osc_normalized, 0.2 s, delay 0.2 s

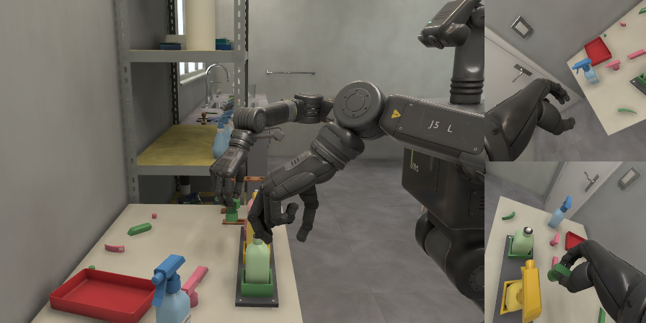R 533 -64 193, 1 0 -100, 55 84 0, 13, tips 15 32 124, 23 59 125, 6 60 125, -10 42 56, -22 42 51. L 430 336 291, 0 0 -100, -100 0 0, 37, tips 14 -21 124, 23 -72 125, 7 -73 126, -10 -40 66, -21 -39 60. Base. Camera 484 918 564, 2 -96 -26, -100 -2 0

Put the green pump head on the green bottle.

[-0.145, 0.252, 0.067, -0.010, 0.012, -0.286, 1.00, 0.000, 0.000, 0.000, 0.000, 0.000, 0.000, 0.000, 0.000, 0.000, 0.000, 0.000, 0.000, 0.000, 0.000, 0.000, 0.001, 0.003, -0.001, 0.000, 0.000, 0.000, 0.24, 0.000, 0.000, 0.000, 0.000, 0.000, 0.000, 0.000, 0.000, 0.000, 0.000, 0.000, 0.000, 0.000, 0.000, 0.000, 0.000, 0.000, 0.000]
